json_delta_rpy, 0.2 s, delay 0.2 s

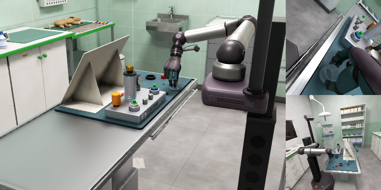R 339 -140 46, 0 0 -100, 1 100 0, 36, tips 15 21 124, 23 72 126, 6 72 125, -10 40 63, -21 39 57. Base. Camera -77 1448 635, 32 -87 -37, -94 -35 0

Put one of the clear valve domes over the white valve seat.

{"arm": {"position": {"x": -4.6, "y": 39.1, "z": 17.5}, "grip": 0.22, "index": {"index_x": -0.9, "index_y": -0.9, "index_z": -1.0}, "ring": {"ring_x": 0.1, "ring_y": 0.1, "ring_z": -1.9}, "little": {"little_x": -0.5, "little_y": 0.0, "little_z": -1.6}}}
